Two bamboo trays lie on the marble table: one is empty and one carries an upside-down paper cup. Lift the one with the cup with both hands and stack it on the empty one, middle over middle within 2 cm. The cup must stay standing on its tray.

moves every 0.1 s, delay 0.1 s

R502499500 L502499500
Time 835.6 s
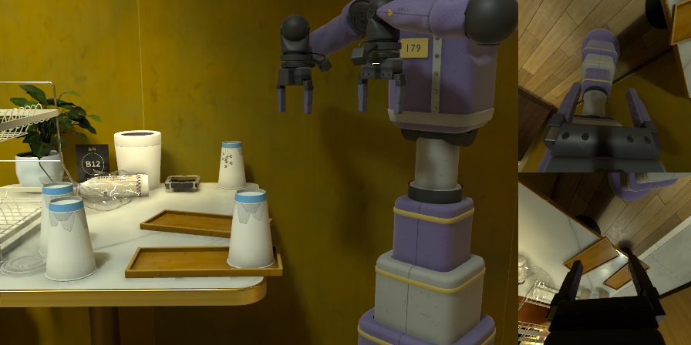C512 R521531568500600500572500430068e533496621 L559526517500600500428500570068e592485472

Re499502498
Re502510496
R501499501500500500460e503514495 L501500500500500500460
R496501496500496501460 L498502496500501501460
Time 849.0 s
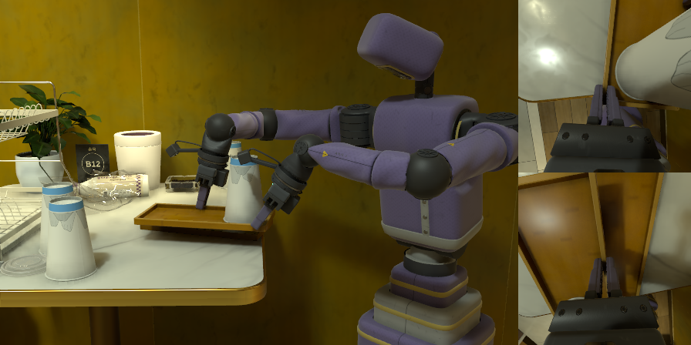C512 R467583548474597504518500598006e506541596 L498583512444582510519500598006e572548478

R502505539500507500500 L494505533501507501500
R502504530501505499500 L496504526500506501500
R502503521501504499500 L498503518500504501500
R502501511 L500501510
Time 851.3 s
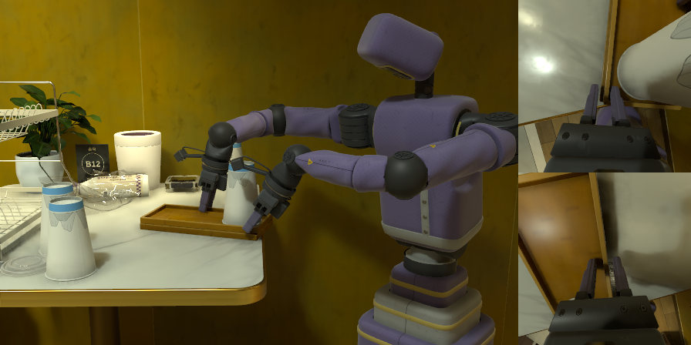C512 R467590568476597508529500596024e514540609 L494589529445582517529500596018e566551489

hold
R501498500
hold
R501496500 L501496500
R502491500 L501491500
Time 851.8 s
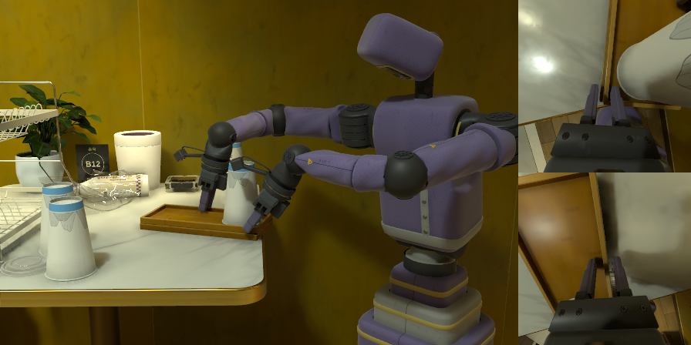C512 R467589568476597508529500596024e514540609 L494589529445582517530500596018e566551489

R501484499 L503484500
R500476498 L505476499
R497471495 L509471498
R492467490 L514467496
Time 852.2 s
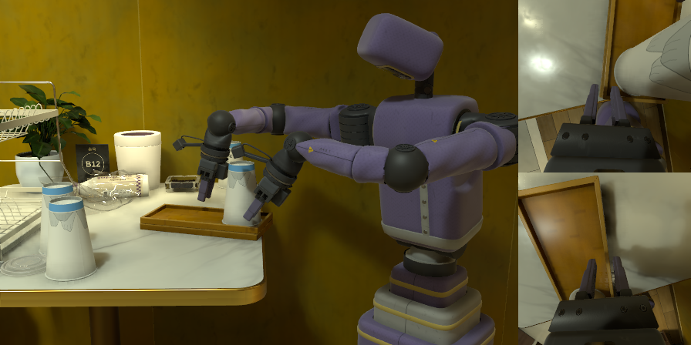C512 R467581568476597508530500596024e514539608 L495581529445582517530500596018e566548488

R488468486500500501540 L519469494
R486473483500500501540 L523473492
R487479484500500500540 L522479493500500500540
R489486487500500500540 L518486495500500500540
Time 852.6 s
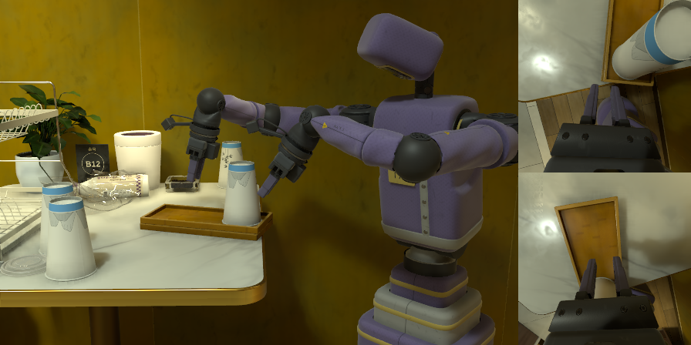C512 R461569561476597507530500596031e509538600 L503568526445582517530500596018e569542481

R493492491500500501530 L513493497500500500540
L506497499500500500539
hold
L502499500
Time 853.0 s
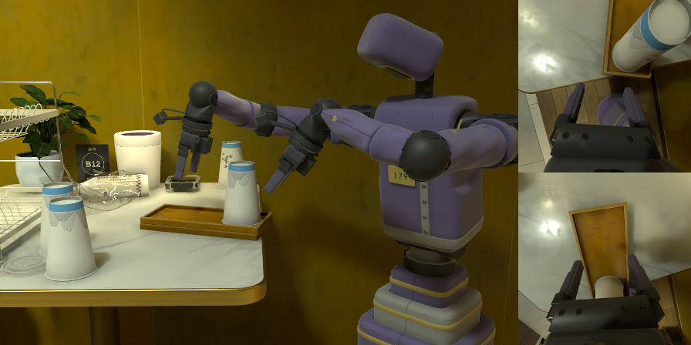C512 R458566558475597508530500596068e506538594 L507566525445582517530500596066e571540478

hold
hold
hold
hold
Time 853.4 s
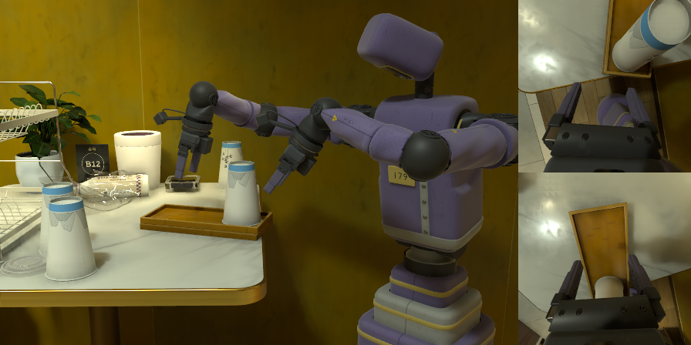C512 R458566558475597508530500596068e506538595 L507566525445582517530500596068e571540478

hold
hold
hold
hold
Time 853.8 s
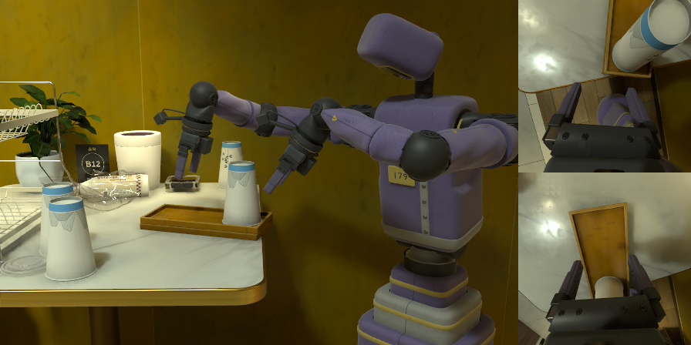C512 R458566558475597508530500596068e506538595 L507566525445582517530500596068e571540478

done
